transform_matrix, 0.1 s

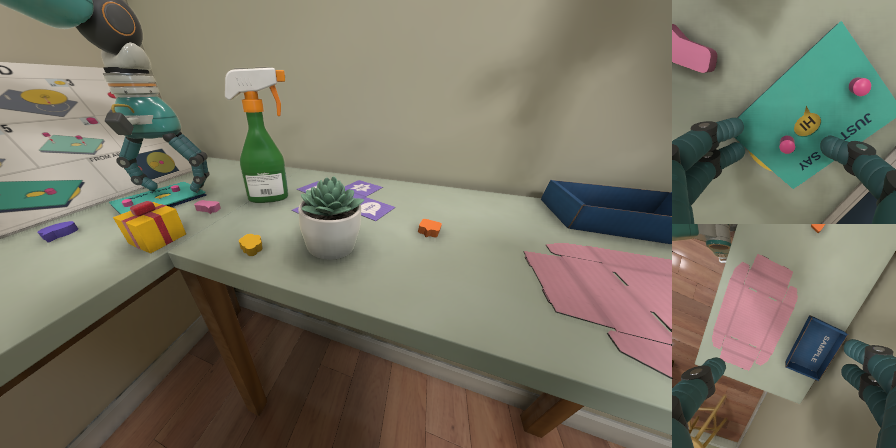R 364 -376 305, 0 0 -100, 100 3 0, 100, tips 0 -59 146, 12 58 146, -12 58 147. L 617 261 26, 0 0 -100, -3 100 0, 62, tips 0 39 139, 12 -41 143, -12 -41 143. Base. Head -6 31. Camera 184 -9 185, 85 -8 -52, -10 -100 0
right matrix: -0.028 1.000 0.000 0.364 1.000 0.028 0.001 -0.376 0.001 0.000 -1.000 0.305; gripper: 0.100; thumb: 0.000 -0.059 0.146; index: 0.012 0.058 0.146; middle: -0.012 0.058 0.147
left matrix: -0.999 -0.033 0.004 0.617 -0.034 0.999 -0.003 0.261 -0.004 -0.003 -1.000 0.026; gripper: 0.062; thumb: 0.000 0.039 0.139; index: 0.012 -0.041 0.143; middle: -0.012 -0.041 0.143
base: 0.000 0.000 0.000
head: -0.098 0.549

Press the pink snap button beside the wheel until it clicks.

right gripper: 0.101; index: 0.012 0.059 0.146
left matrix: -0.999 -0.034 0.003 0.617 -0.034 0.999 -0.020 0.255 -0.002 -0.021 -1.000 0.037; gripper: 0.070; thumb: 0.000 0.045 0.146; index: 0.012 -0.044 0.146; middle: -0.012 -0.044 0.146
